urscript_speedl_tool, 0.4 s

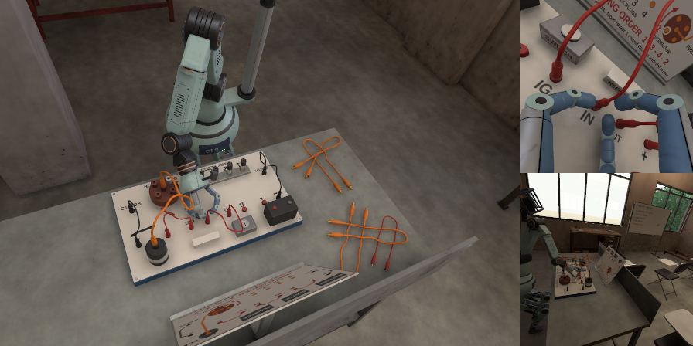R -72 982 571, 41 59 -70, -82 -10 -57, 26, tips 0 -24 133, 17 11 131, -15 12 131. Base. Camera 1047, 8 79 61, 99 -10 0

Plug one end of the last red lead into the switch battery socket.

speedl(in_tool([0.032, -0.041, -0.109, 0.13, 0.02, -0.18]), a=5)
rq_move(200)
set_thumb([0.000, 0.000, -0.001])
set_index([0.004, 0.003, 0.001])
set_middle([-0.006, 0.001, 0.000])
set_base([0.000, 0.000, 0.000])
